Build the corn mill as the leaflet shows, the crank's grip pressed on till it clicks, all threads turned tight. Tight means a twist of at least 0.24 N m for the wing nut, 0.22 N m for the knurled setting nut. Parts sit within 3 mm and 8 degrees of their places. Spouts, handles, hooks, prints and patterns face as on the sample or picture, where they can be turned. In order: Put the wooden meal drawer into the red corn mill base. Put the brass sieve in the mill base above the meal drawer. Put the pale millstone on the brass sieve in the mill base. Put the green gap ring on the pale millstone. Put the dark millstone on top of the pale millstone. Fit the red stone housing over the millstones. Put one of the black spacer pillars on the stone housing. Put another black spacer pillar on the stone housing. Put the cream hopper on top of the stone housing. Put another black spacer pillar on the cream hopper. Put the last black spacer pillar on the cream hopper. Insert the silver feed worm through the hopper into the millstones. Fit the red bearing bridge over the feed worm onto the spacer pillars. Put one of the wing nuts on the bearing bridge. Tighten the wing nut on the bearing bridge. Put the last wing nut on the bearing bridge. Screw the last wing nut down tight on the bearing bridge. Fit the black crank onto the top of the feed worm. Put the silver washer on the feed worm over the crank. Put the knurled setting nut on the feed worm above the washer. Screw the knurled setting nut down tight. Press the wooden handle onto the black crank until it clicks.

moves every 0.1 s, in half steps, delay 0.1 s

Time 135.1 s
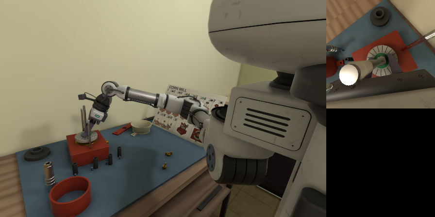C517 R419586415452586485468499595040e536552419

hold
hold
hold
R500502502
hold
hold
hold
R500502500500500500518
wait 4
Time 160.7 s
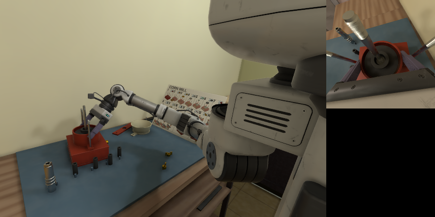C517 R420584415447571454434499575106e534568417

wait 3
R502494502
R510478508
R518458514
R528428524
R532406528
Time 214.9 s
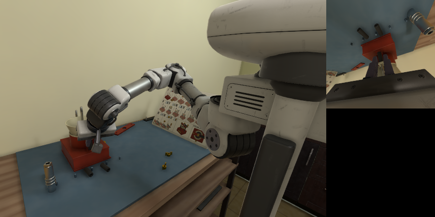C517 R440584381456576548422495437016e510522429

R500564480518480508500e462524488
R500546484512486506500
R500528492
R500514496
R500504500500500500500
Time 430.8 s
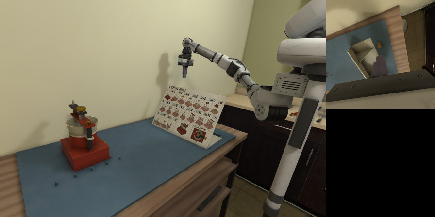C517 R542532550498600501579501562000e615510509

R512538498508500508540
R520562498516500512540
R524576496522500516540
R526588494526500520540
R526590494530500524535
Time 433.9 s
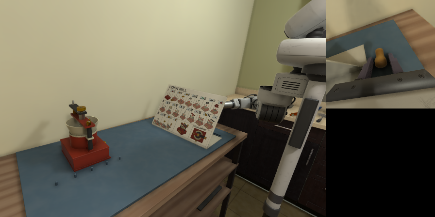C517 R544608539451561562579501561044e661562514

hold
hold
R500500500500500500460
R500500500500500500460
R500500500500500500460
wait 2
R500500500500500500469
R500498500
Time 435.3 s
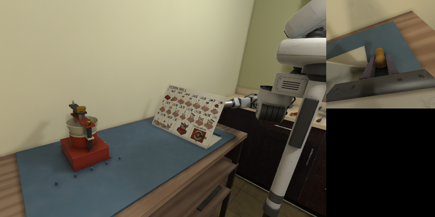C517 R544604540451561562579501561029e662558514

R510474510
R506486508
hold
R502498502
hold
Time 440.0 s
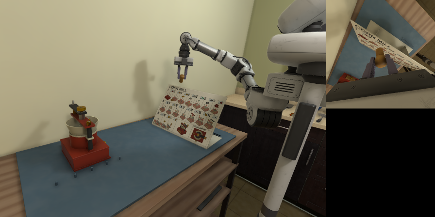C517 R529529505499600501600501503029e609507485

B501547500
B501548500
B501548499
B501547500
B501546500
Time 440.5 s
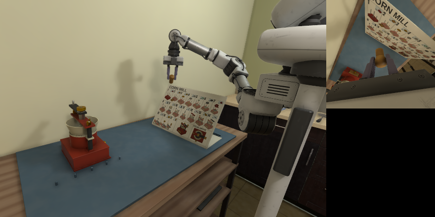C517 R512530488499600501600501503029e592507468

B501545500
B501544500
B501542500
B501540500
B501537500
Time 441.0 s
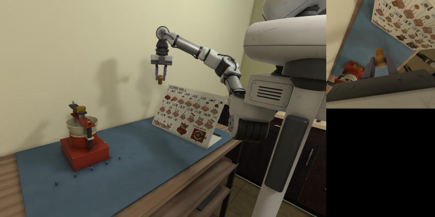C517 R496530473499600501600501503029e576507453

B501534500
B501530500
B501526500
B501522500
B500518500
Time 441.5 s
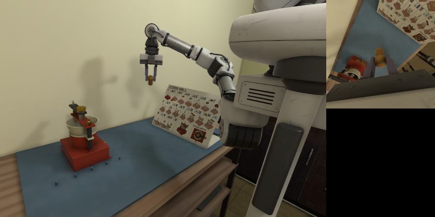C517 R485530462499600501600501503029e566507443

B500514500
B500510500
B500505500
hold
hold
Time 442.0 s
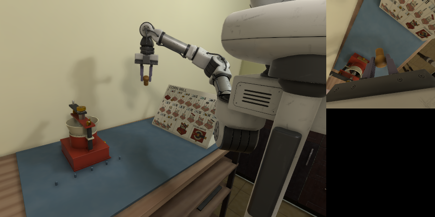C517 R481530458499600501600501503029e563507440

hold
hold
R496500498
R486500494498504500500
R470500490496508500500
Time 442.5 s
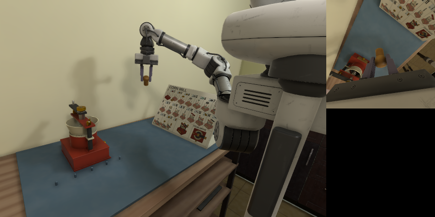C517 R481530458499600501600501503029e562507440

R448502482492514500500
R428504474488520500500
R414504468484528502500
R408504464482532504500
R406504464480536506500
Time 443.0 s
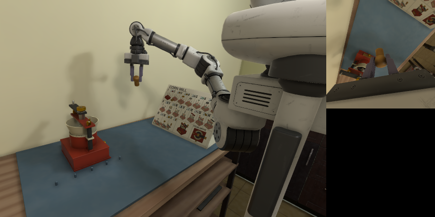C517 R465530452498600491599501486029e545507439

R404502464480536506500
R402502464480538508500
R402502466480540510500
R404502466480540512500
R404502466480538512500
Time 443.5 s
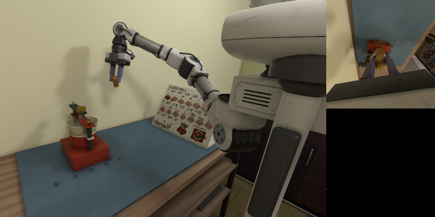C517 R441530443486596475589501454029e528510436

R402502466482536514500
R400502468484536514500
R400500468486534514500
R402504470488532514500
R406518472492524512500
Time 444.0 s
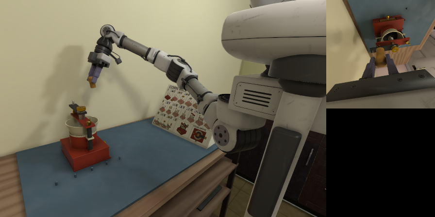C517 R416531434467589468571501429029e515513431

R416534474494518508500
R440550480
R468558490
R488546498500500502500
R498530500
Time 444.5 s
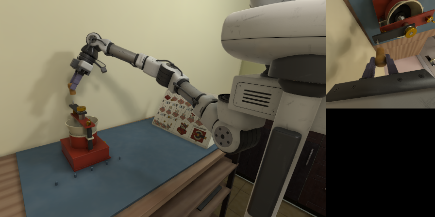C517 R401541429460586469563501422029e508519429

R500514500
R500506500
R500502500
hold
hold
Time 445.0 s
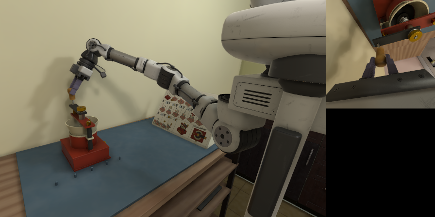C517 R400544429459586469563501422029e509520430

hold
R502500502504500502500
R502500502506500504500
R504498504508500506500
R502498504506500506500
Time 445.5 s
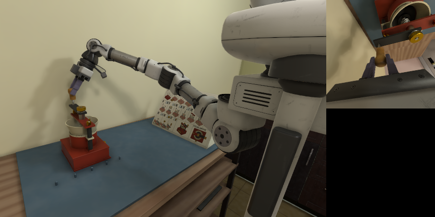C517 R401544430457586471563505422029e511520431

R502500504504500504500
R500500500502500502500
R500500500502500502500
hold
hold
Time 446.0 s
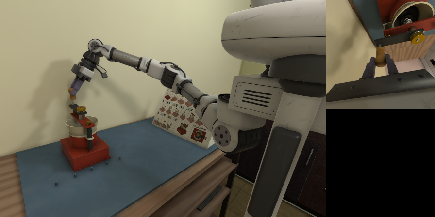C517 R401544430455585474562509422029e513519432

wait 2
R500502500
hold
R498506500
R498510500
R500512500
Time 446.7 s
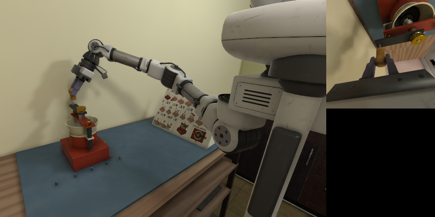C517 R401545430455585474562509422029e513520433

R500512500
R500512500
R500514502
R502512502
R502512502
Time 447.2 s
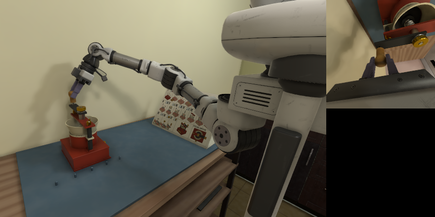C517 R401548430455585473562509422029e514521434

R502512502
R500512502
R500508502
hold
hold
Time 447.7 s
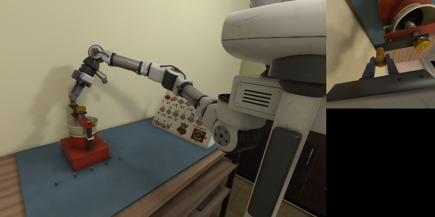C517 R401550430455585473563509422029e514522434

hold
R500504500
R500508500
R500512500
R498516500
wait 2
R498518500
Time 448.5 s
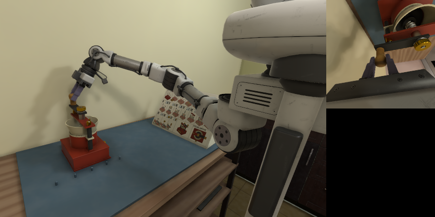C517 R401550430454585473562510422029e515522434

R498522498
R498524498
R496526498
hold
hold
R496528500
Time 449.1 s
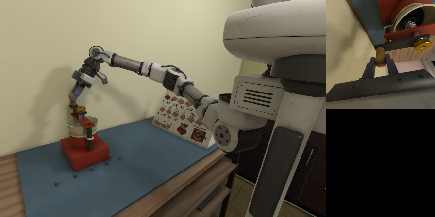C517 R401551430453584474562510422029e515523435

R496530500
R496532500
R496534500
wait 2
R496536500
R496540500
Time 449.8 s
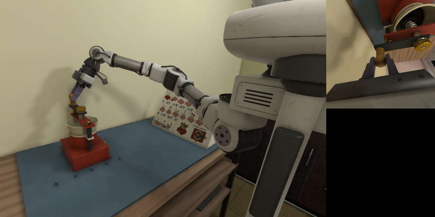C517 R401551430453584473562510422029e515523435

R496540498
R496544498
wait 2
R498522500
R498502500
R500498500
R500498500
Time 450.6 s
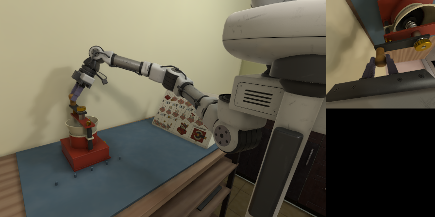C517 R401551430454585474562510422029e515522434

hold
hold
R500500500500500500500
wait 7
R500500500500500500527
hold
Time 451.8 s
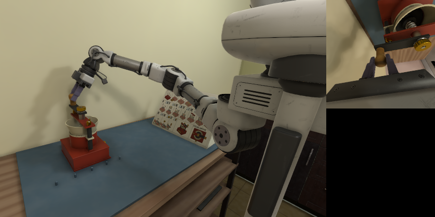C517 R401551430454585474562510422029e515522435

hold
hold
hold
hold
R502498500
R506490504
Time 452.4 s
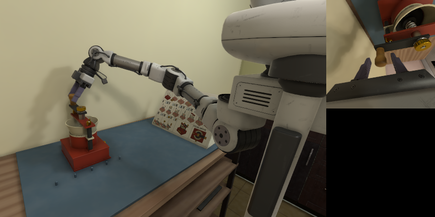C517 R401551430454585474562510422056e515522435

R512478508
R524460514
R534450516500500498500
R552452514504500494500
R564462512508500488500
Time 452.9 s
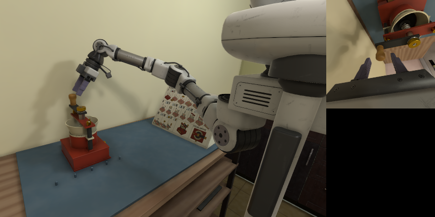C517 R408541433455586474562509422056e520517435

R576476508510500482500e540472506
R580486504510500478500e536486510
R584492504510500476500e538488510
R584494504510500476500e536490510
R586492504512500476500e534492508
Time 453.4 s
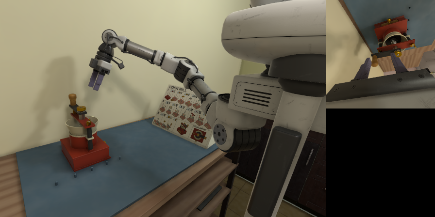C517 R428537434471594483563505423056e530512438

R584492502512498476500e536486504
R580492504510500478500e540482502
R574492502508500482500
R556494502506500488500
R536498500504498492500
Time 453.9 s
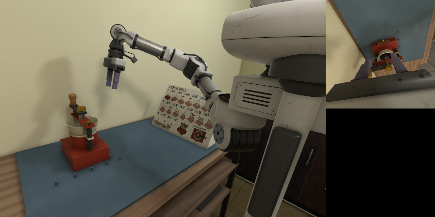C517 R447535435486599491564502423056e540508439

R516500500
R506500500500500498500
hold
hold
R500500500
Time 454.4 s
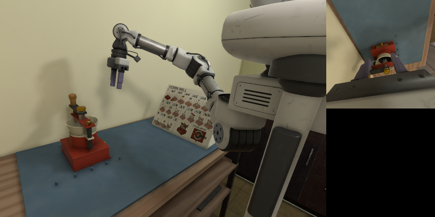C517 R449535435488599492564501423056e541508439

hold
hold
hold
hold
hold
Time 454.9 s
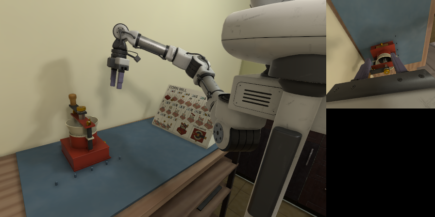C517 R449535435488599492564501423056e541508439

done
